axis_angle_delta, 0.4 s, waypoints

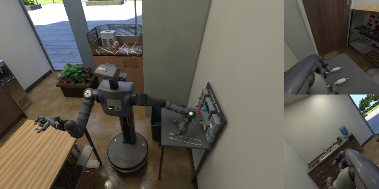R 506 -374 449, 63 -76 -16, -73 -65 23, 17, tips 17 24 106, 17 69 107, 6 43 74, -10 41 66, -21 39 60. L 106 541 50, -6 -51 -86, -99 11 0, 19, tips 16 -23 106, 17 -70 108, 6 -44 74, -10 -40 67, -22 -39 60. Base. Camera 932 411 1142, -76 -16 -63, -18 98 -3

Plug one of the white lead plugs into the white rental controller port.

right position: 0.0 0.0 0.0; gripper: 1.7; thumb: -0.1 0.1 0.0; index: -0.1 0.0 0.0; middle: 0.0 0.0 0.0; ring: 0.0 0.0 0.0; little: 0.0 0.0 0.0
left position: -0.1 -0.1 -0.2; rotation: 0.33 -0.43 0.84 0.2; gripper: 1.5; thumb: 0.1 -0.4 0.0; index: 0.1 0.4 0.0; middle: 0.0 0.0 0.0; ring: 0.0 0.0 0.0; little: 0.0 0.0 0.0
base: 0.0 0.0 0.0
